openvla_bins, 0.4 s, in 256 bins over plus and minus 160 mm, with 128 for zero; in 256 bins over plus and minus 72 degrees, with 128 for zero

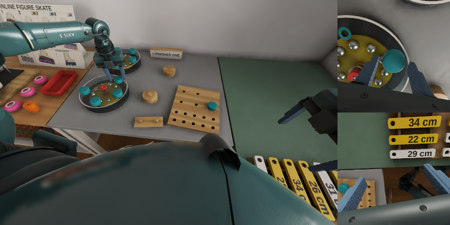R 309 69 299, -1 58 82, 7 82 -57, 106. L -252 -171 616, 0 59 81, 98 -15 11, 54. Base. Head 17 54. Camera 467, 0 -58 -81

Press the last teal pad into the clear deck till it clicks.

128 128 128 128 128 128 247 130 126 124 128 128 128 125 128 128 128 128 128
